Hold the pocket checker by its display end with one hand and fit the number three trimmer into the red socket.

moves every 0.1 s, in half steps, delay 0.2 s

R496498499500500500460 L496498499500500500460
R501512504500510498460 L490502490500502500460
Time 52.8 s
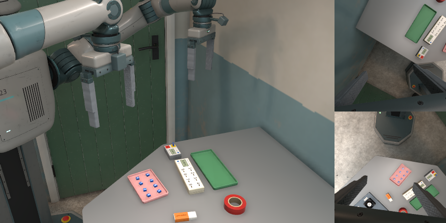C526 R462593434500600500555500583128e400539378 L529598527500600500445500417128e480548595

R508534513501528496460 L481510475500504500460
R516564522503556491460 L469524451500508500465
R526588530506586487460 L457540428500512500500
R530600531509606484460e510514500 L446552412500518500500e521492458
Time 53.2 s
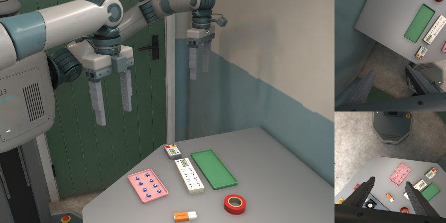C526 R464597436501600500565499576056e401540378 L528600524500600500443500418060e481548594

R532600531513618483468e509510503 L441558405500522500500e522492451
R530594529517622483500e509506503 L438562403500528500500e523494447
R529588527522624484500e509506505 L438564403498530500500e528496442
R529584525524624484500 L439570405498534500500e530502438
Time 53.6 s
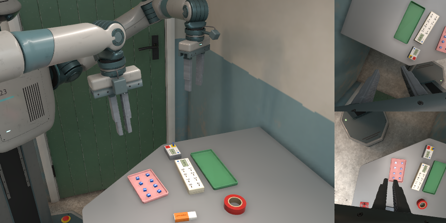C526 R469612441510599502596490527014e402542379 L520609510500600501435501424060e484547587

R530582523528624485500 L441574409498538500500e531506434
R530580521530622485500 L444582412498542500500e533512431
R530580521534622486500 L449586418498544500500
R532582519536620486500 L452596425498546500500
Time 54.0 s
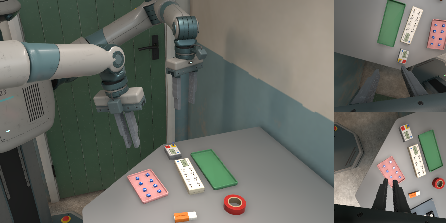C526 R474626444520598504590483460014e404542380 L511620496500600501421501438060e489547578

R534586518538620487500 L458604434498548500500
R533584516537608490500 L467600451498544500500
R531574515533590490500 L478588467498536500500e525534459
R522554510525562494500 L487562482498524500500e516524475
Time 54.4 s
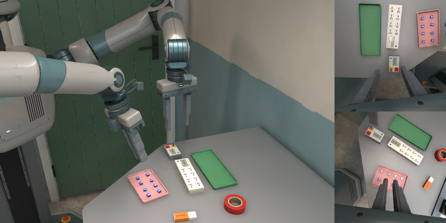C526 R479639447530595506547491412014e407545382 L505636485500600501408500460060e494552568

R511530506515536495500 L490534492e509514484
R502512502
hold
hold
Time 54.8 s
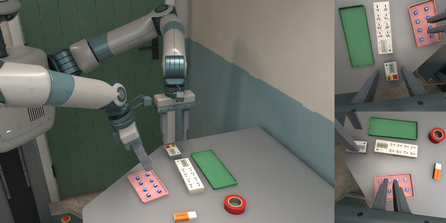C526 R483646449535593508521500402014e410548383 L503644483500600500405500469060e496554565

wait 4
R496496499 L496496499
hold
hold
L496496499
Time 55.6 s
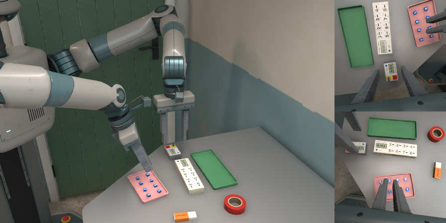C526 R482646449535593508521500402014e410548383 L503644483500600500405500469060e496554565

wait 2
R500510502 L498512500
R505522503 L498528502
R511540504 L498552502
R515550505498498502500 L498566502502500498500
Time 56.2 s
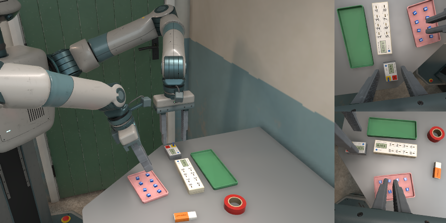C526 R483647449535593508521500402014e410549383 L503645483500600500405500469060e496555565

R515548503e527534514 L498568500
R513540504500500500500e522528512 L498558500e517550493
R509530503 L496542501
R507520503 L496530501
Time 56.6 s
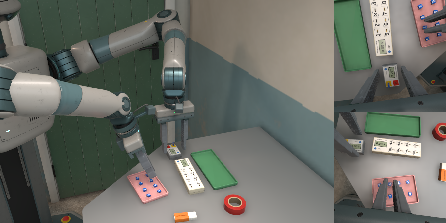C526 R485655449534594507522500402014e414554385 L503656483500600501405501470060e498560563

R504512501 L498518500
R502508500 L498510498
L498504498
hold
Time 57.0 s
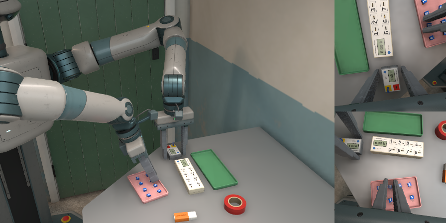C526 R487658450535593508521500402014e416556386 L503660483501600501405501469060e500565563

L498500500
hold
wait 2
R496498499500500500486 L498498500500500500460
L498498500500500500460
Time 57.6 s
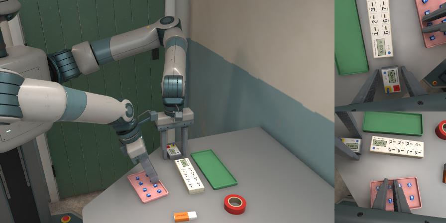C526 R487658450535593508521500402014e416556386 L503660483501600501405501469060e500565563

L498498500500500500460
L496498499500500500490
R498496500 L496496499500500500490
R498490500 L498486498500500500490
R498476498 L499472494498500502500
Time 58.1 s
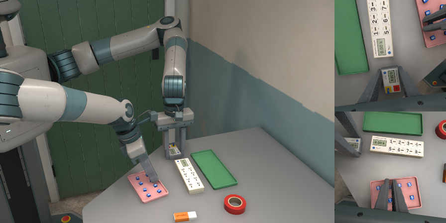C526 R487658450535594508521500402009e416556386 L503660483500600501405501469044e500565563

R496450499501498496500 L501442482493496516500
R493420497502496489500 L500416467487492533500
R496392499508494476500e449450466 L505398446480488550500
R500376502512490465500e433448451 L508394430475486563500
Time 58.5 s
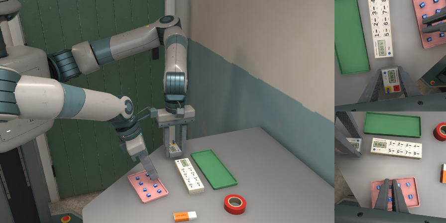C526 R487653450536593508522500402009e413553384 L504654481494600498405494468045e499564565

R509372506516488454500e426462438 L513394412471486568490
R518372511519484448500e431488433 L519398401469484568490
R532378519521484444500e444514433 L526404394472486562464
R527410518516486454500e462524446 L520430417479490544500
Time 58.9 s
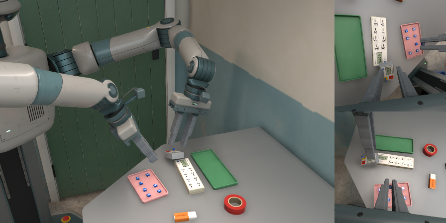C526 R488634450554582517527502404009e403546376 L506638470462591483416458464036e501567560

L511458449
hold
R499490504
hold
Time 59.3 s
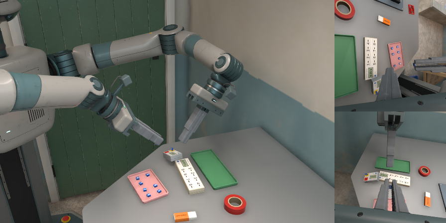C526 R492623452567569526534502406009e398548370 L509629459446580474428440466000e503571552

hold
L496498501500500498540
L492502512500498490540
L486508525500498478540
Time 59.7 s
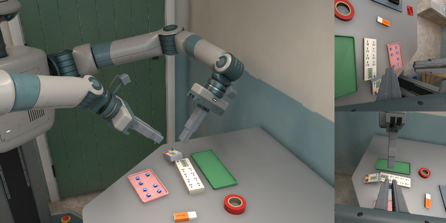C526 R492622452568569526534502406009e398549370 L509629459446580473428440466000e503571552

L481516540499494462540
L478522549499494447540
L479526552498492440540
L479528552497492436520e467464591
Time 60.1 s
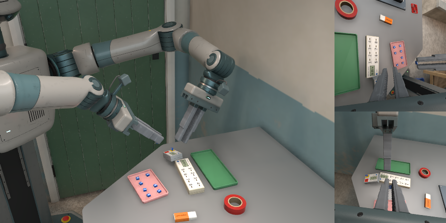C526 R492622452568569526534503406009e398548370 L507632464461588473420453464040e501567562

L479532552497492436500
L479534552497492436500
L478532549496494444500
L479528542498496456500
